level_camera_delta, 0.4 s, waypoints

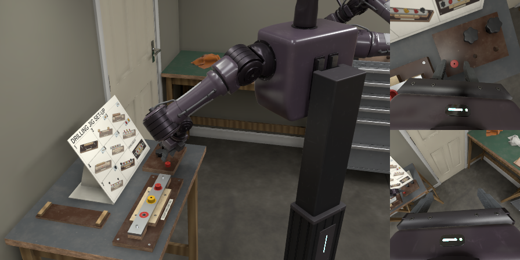R 528 452 1734, -58 66 48, 68 7 73, 110. L -122 895 1437, -33 91 26, 62 0 78, 42. Base. Camera 968, 0 47 88, 100 1 0

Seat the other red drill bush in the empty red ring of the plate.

R500500500 L499534500500500500500
